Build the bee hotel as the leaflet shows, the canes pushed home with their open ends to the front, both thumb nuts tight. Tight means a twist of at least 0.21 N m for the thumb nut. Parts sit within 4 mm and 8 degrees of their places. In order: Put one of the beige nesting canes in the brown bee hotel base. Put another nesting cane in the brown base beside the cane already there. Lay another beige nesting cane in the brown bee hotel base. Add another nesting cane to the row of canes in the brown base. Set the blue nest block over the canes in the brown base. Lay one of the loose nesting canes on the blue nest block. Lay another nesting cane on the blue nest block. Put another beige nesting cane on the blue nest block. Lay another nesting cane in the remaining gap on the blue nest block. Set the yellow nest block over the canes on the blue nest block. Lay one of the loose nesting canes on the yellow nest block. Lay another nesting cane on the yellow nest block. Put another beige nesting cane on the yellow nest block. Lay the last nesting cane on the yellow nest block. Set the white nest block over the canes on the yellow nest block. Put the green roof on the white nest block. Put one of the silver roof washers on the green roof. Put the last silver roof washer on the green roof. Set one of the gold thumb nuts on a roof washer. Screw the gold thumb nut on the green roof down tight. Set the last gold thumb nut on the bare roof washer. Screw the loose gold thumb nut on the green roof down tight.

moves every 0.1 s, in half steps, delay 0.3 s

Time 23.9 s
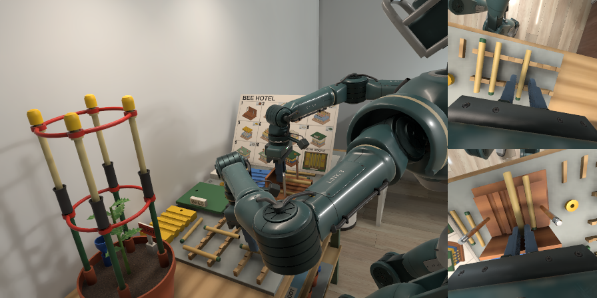C522 R535625474500600500449500414011e603563504 L506632405522597486448500415026e513573340

R494506504
hold
R498500500500500500510
R498500500500500500507
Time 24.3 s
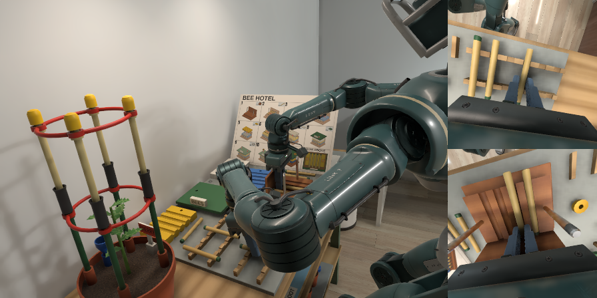C522 R534631474500600500449500414011e603566503 L506636405522597486448500415012e512572341

hold
R500500500
hold
hold
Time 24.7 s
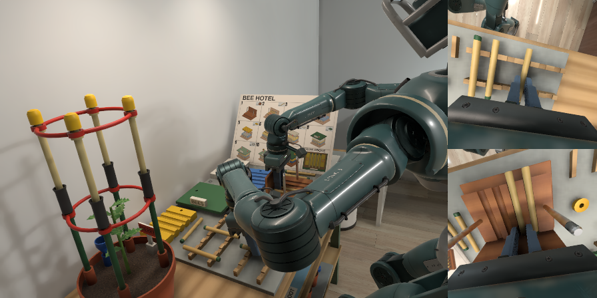C522 R534631475500600500449500414017e603566503 L506636405522597486448500415011e512572341

R500464500
R500428500 L502494502
R502404502 L507470511
R504404502 L511448519
R502436502 L509458515
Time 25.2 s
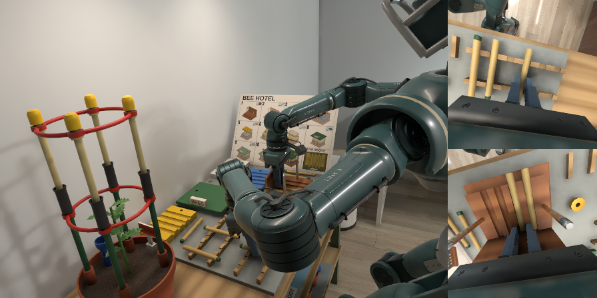C522 R533626475500600500449500414018e603565503 L506636405522597486448500415011e512572341

R500476500500500500500 L504482506e498502504
Le502520502
Le504530500
Re502494500 Le506536500
